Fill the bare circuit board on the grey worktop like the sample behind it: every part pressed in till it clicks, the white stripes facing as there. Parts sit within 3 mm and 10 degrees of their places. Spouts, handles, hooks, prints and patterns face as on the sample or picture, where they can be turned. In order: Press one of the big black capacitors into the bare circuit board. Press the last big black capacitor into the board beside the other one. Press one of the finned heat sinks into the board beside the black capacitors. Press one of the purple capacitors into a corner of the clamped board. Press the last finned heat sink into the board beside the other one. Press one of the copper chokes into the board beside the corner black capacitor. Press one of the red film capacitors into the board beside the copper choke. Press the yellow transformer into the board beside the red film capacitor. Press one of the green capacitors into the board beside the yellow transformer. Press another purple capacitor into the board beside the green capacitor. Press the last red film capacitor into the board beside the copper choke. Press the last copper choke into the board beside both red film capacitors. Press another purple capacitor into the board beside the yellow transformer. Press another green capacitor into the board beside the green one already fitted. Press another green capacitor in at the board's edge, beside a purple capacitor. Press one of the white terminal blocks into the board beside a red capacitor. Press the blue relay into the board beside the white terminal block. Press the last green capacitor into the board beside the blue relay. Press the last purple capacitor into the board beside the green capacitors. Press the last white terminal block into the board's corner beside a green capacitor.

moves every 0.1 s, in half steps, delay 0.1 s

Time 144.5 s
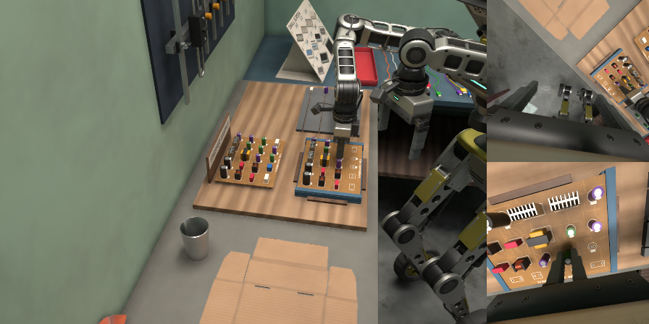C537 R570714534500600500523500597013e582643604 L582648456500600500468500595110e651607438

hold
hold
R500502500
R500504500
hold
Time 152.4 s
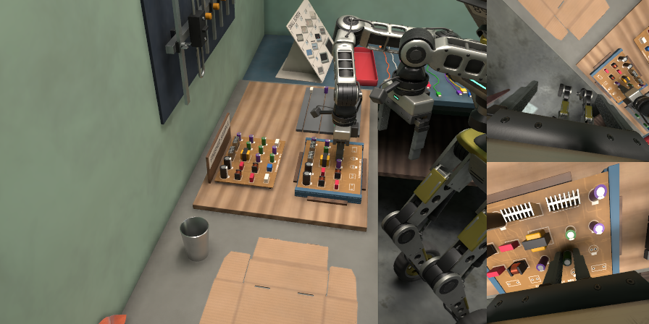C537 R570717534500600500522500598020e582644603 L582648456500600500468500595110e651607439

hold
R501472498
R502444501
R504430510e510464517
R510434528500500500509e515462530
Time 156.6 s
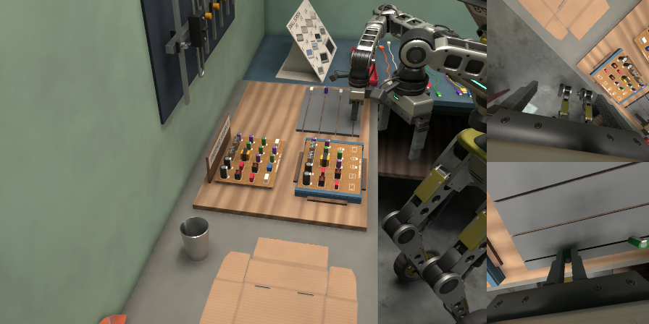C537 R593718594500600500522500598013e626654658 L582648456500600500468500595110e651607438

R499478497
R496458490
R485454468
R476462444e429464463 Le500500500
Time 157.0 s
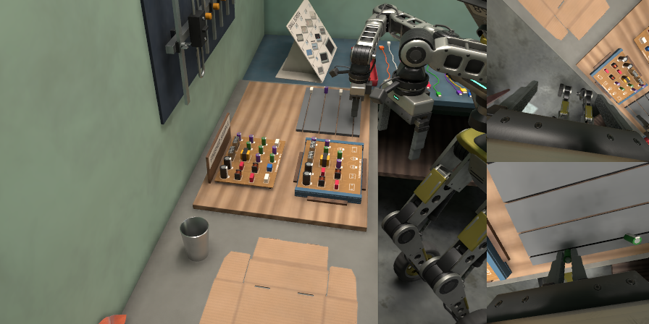C537 R592713592500600500522500598013e625654657 L582648456500600500468500595110e651607438

R467476423
R463490413
R463500406
R461500408
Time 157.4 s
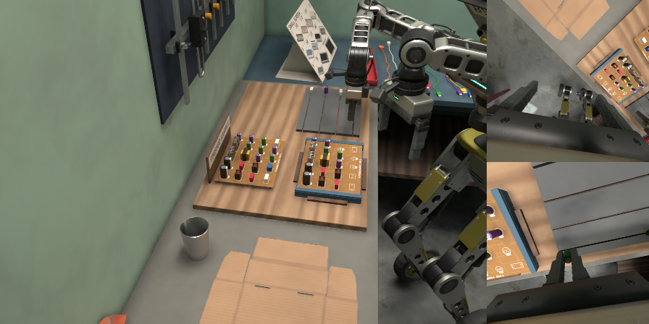C537 R585709576500600500522500598013e608645646 L582648456500600500468500595110e651607438

R461500408
R463500408
R465504414
R469510424e461492427
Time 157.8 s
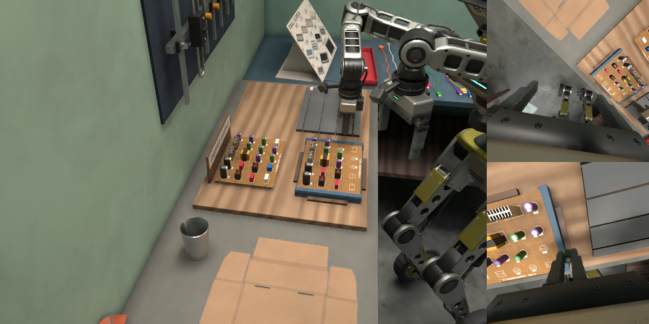C537 R577709556501600500522500598013e592641628 L582648456500600500468500595110e651607438

R477518447499498502500
R487520469
R495514487
hold
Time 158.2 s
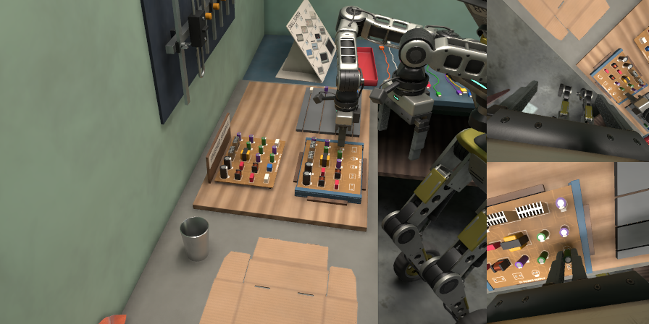C537 R573712546500600500521500598013e586641616 L582648456500600500468500595110e651607438

hold
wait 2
R500504500
R500512500
R500520500
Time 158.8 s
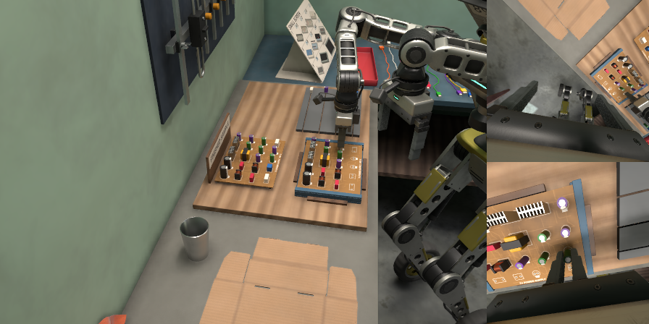C537 R573713546500600500521500598013e585641615 L582648456500600500468500595110e651607438

R499524502
R499532502
R499540502501500498500
R499536502
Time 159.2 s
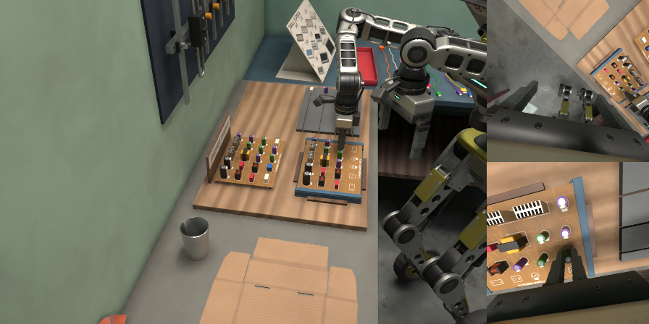C537 R573715546499600499521501598013e585642615 L583648456499600500468500595110e651607438

hold
hold
R499518502
R499504502
R499502502
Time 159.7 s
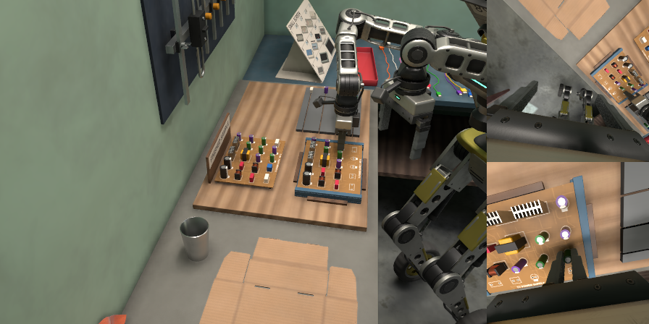C537 R573715546499600500521500598013e585643615 L583648456500600500468500595110e651607438

R500502500500500500510
R500502500500500500507
hold
hold
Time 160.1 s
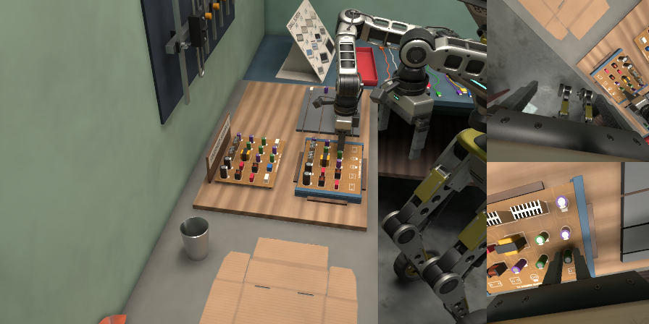C537 R573716546500600500521500598020e585643615 L582648456500600500468500595110e651607438

hold
hold
R499472502
R500444506
R505436528
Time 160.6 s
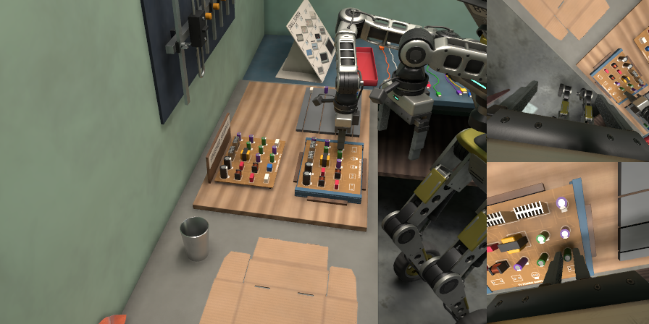C537 R573712546500600500521500598020e585642615 L582648456500600500468500595110e651607438

R511448557500500500520e531478554
R514470584
R518488601
R519498610
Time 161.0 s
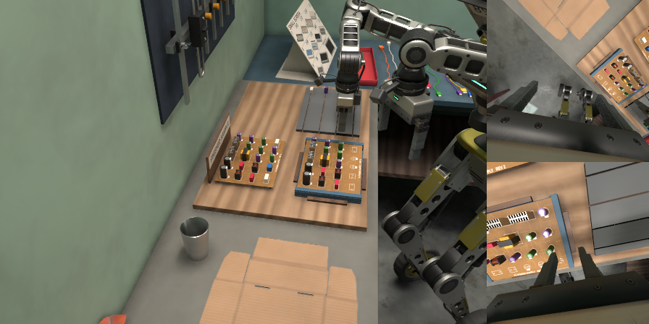C537 R575703560500600499521501598040e592638627 L582648456500600500468500595110e651607438

R518500612
R519500610
R519502610
R519502610
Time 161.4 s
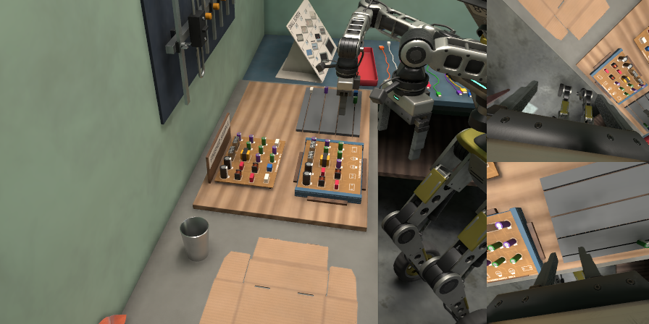C537 R579702583500600499521501598040e608645647 L582648456500600500468500595110e651607438

R519500610
R519500610503502499500
R519500610
R518500612e591552521
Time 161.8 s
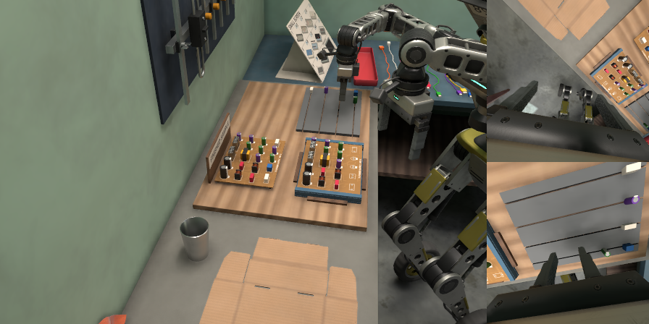C537 R584702609500600500522500598040e634657660 L582648456500600500468500595110e651607438

R518502612e584552512
R517506609500500500500e579532507
R518510607e574504505
R516528587e558492502
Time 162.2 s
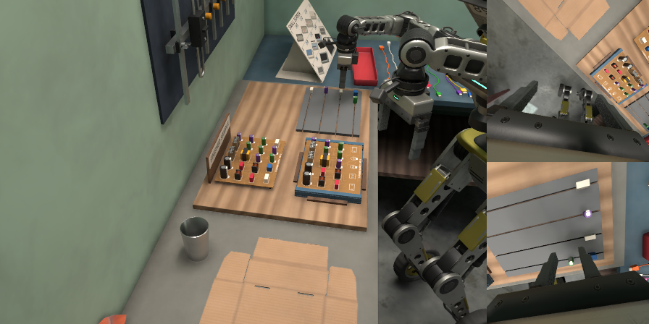C537 R587703630500600499522501598040e648664662 L582649456500600500468500595110e651607438

R509546562
R504552532
R500544511
R500526500
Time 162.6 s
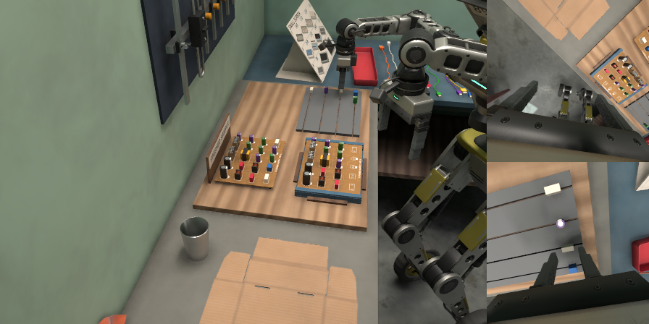C537 R589712641500600499522500598040e657663662 L582648456500600500468500595110e651607438

hold
hold
hold
R500512500
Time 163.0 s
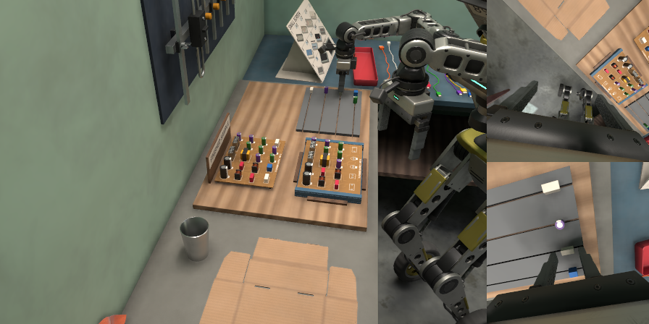C537 R589714641500600500522500598040e658662662 L582648456500600500468500595110e651607438

R500522500
R500524500
R498518499
R498510499
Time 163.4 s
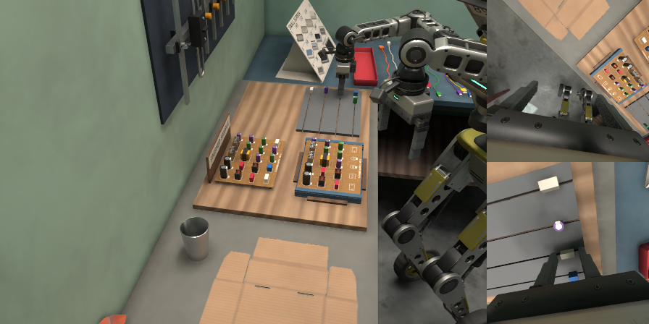C537 R589718641500600500522500598040e658662663 L582648456500600500468500595110e651607438

hold
hold
R500500500500500500460
hold
hold
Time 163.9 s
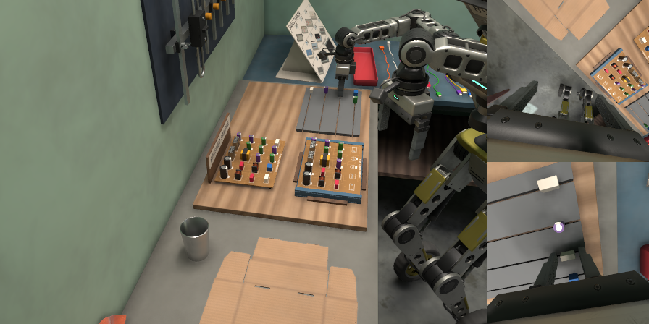C537 R589719641500600500522500598032e657662663 L582648456500600500468500595110e651607438

hold
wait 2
R501470498e503508499
R500442494
R496434468
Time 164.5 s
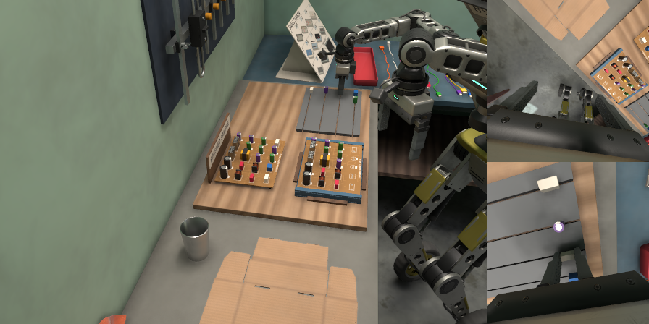C537 R589717641500600500522500598025e658663662 L582648456500600500468500595110e651607438

R493448439
R490468411
R488486395e428484496
R486498388e420478495
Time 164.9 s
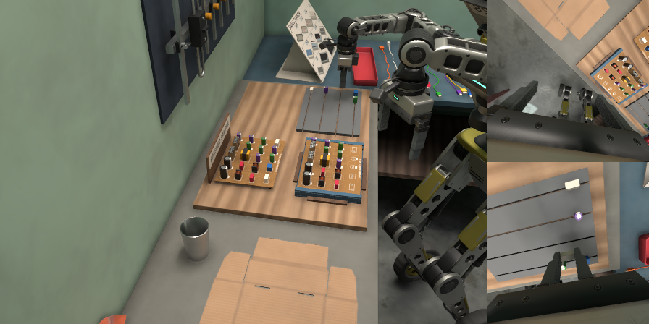C537 R588706629500600500522500598025e651660663 L582648456500600500468500595110e651607438

R485500385e410474486
R488502384
R485498385
R487500386
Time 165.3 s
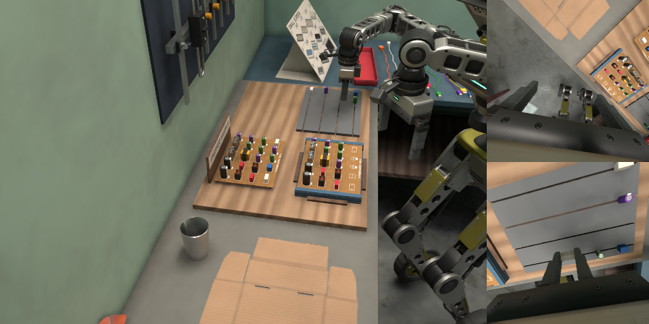C537 R585705605500600500522500598025e631655660 L582648456500600500468500595110e651607439

R487500386
R487500386
R485500385e403464420
R485500385
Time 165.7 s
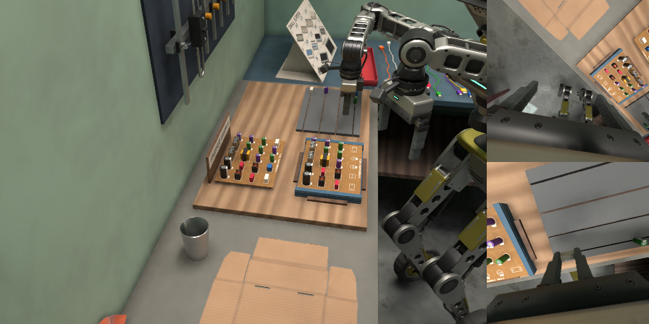C537 R582706581500600500522499598025e609648648 L582648456500600500468500595110e651607439

R485498387
R487500386
R487500386
R487500386
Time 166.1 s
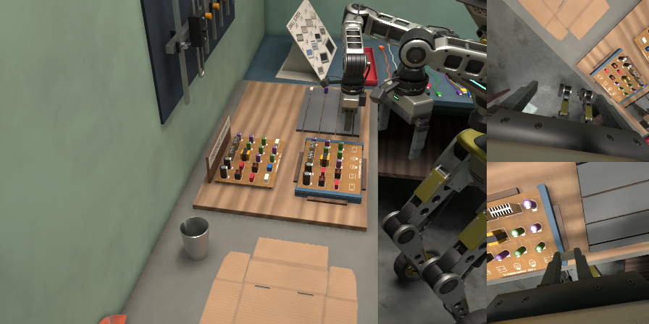C537 R579705557501600500522500597025e591643627 L582648456500600500468500595110e651608439

R487500386
R487500386e469492389
R487500386
R485500385
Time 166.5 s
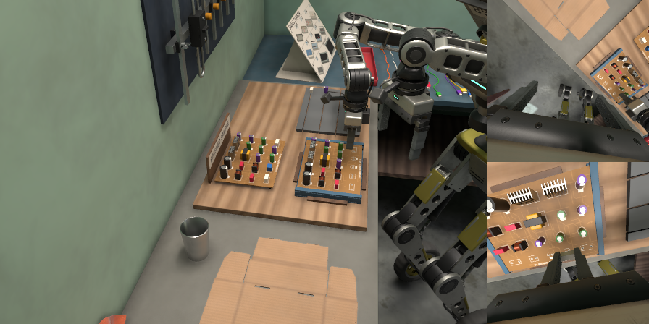C537 R577706532501600500522500597025e582641603 L582648456500600500468500595110e651607439

R486502388
R488512395
R489524408
R491534440
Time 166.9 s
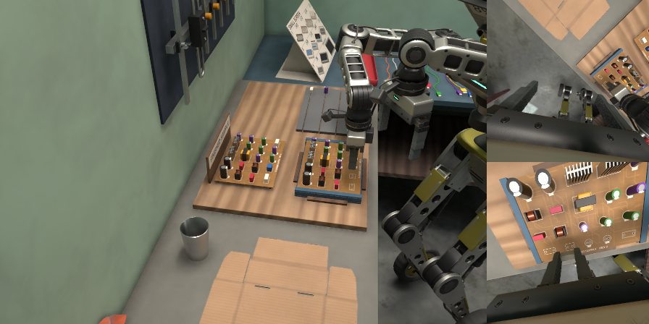C537 R574706509501600500522500597025e581643580 L582648456500600500468500595110e651607438

R493536471
R497526492
hold
hold
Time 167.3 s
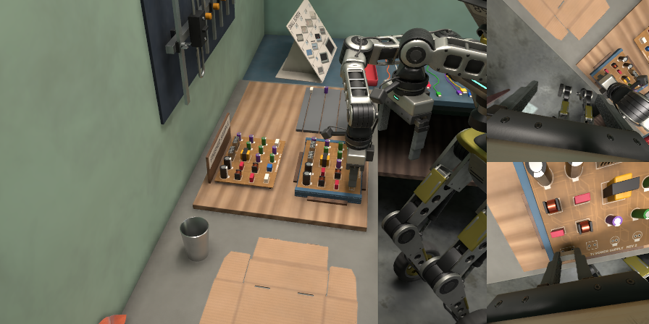C537 R573713500500600500522500597025e582647571 L582648456500600500468500595110e651607438

hold
hold
hold
R499506502
R500512500
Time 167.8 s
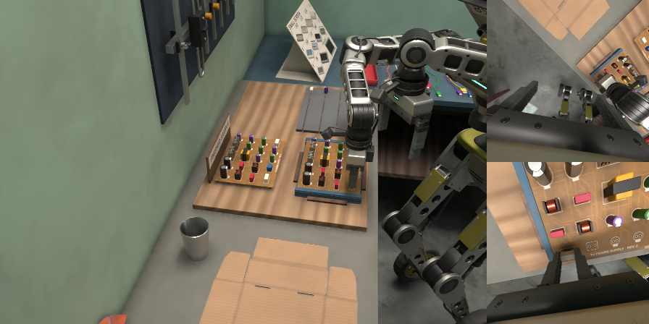C537 R573713500500600500522500598025e582647571 L582648456500600500468500595110e651607438

R500520500
R500526500
R500536500
R500548500
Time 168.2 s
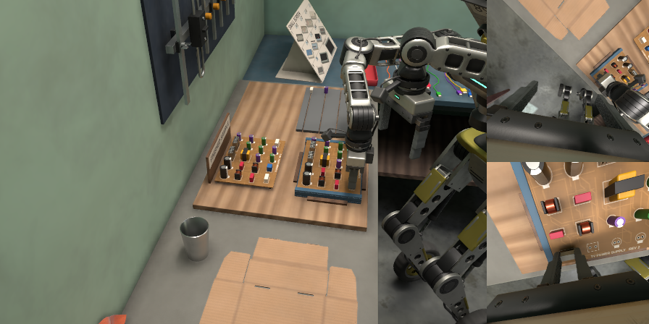C537 R573715500500600500522500597025e582648570 L583648456499600500468500595110e651607438

R499550502
hold
hold
hold
R500526500
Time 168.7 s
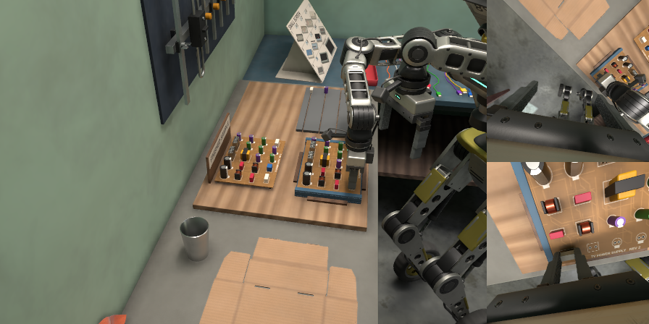C537 R573715500500600499522501597025e582649571 L583648456499600500468500595110e651607438

R500504500
R500496500
R498490499
hold
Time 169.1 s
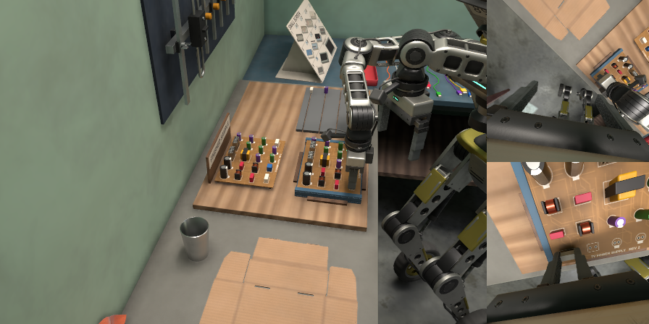C537 R573715500500600500522500598025e582648571 L582649455500600500468500595110e651608438

R500496500
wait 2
R500500500
hold
R500504500
R500508500
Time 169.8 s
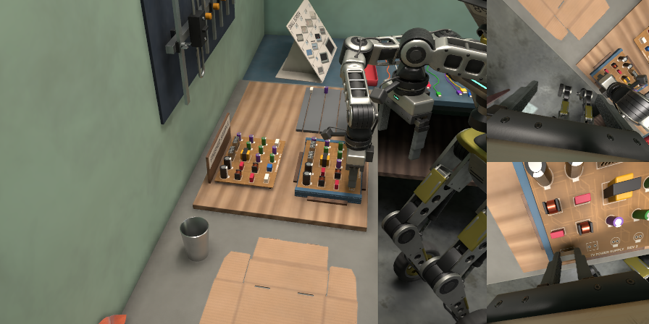C537 R573713500500600500522500597025e582648571 L582648456500600500468500595110e651607438

R500512500
R500512500
R500514500
R500516500
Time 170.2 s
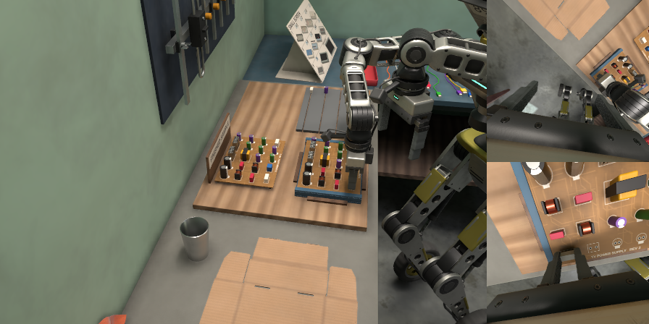C537 R573715500500600500522500598025e582649571 L582648456500600500468500595110e651607438

R500518500
R499524502
R499528502
hold
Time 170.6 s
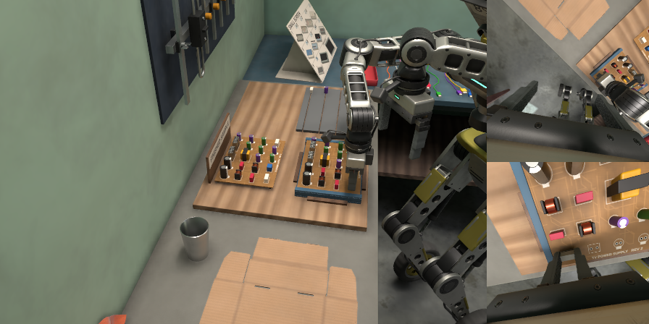C537 R573716500500600499522501597025e582649571 L583648456500600500468500595110e651607438

hold
R499514502
R499504502
R499502502
R500502500500500500510
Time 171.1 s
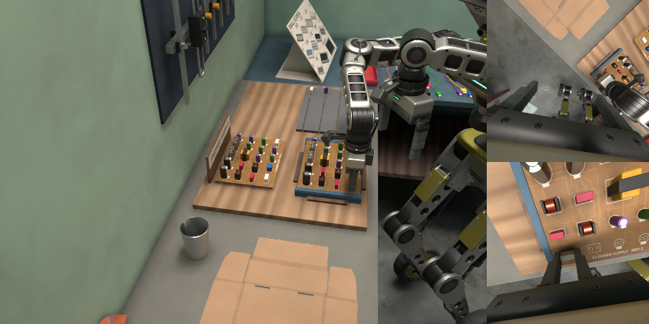C537 R573716500500600500522500598025e582649571 L582649456500600500468500595110e651607438

R500502500500500500507
hold
hold
R500500500
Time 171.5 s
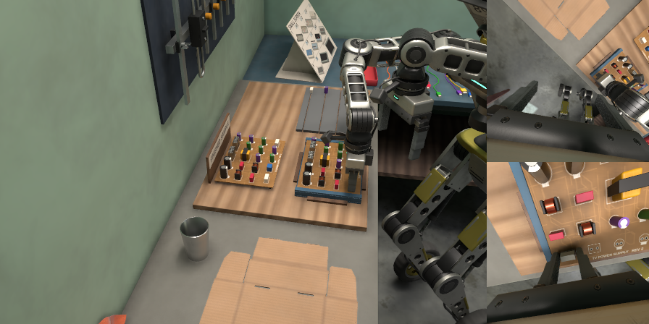C537 R573716500500600500522500598032e582649571 L582648456500600500468500595110e651607438

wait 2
R501472503
R502444510e501460513
R507438535e497454538
R513452566e493466569
